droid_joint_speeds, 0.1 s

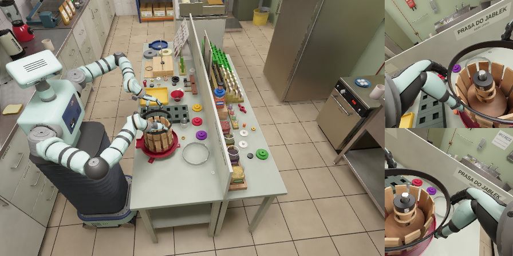R joints 82 50 -72 105 77 -68 99, 522 -33 282, -3 33 -94, 99 13 1, 75, tips 7 -4 104, 15 85 105, 3 82 105. L joints 75 66 -68 124 73 -84 128, 488 140 280, 10 -33 -94, -96 -26 -1, 77, tips 7 6 104, 15 -84 105, 3 -82 105. Torso joints 323. Base. Camera 673 -872 1221, 3 67 -74, 100 -5 0

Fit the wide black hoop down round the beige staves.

[-0.32, -0.22, -0.10, -0.11, -0.51, 0.15, 0.09, 0.10, 0.000, 0.000, 0.000, 0.000, 0.000, 0.000, 0.000, 0.000, 0.000, -0.44, -0.04, -0.10, -0.03, -0.61, 0.26, -0.01, 0.07, 0.000, 0.000, 0.000, 0.000, 0.000, 0.000, 0.000, 0.000, 0.000, 0.000, 0.000, 0.000, 0.00]
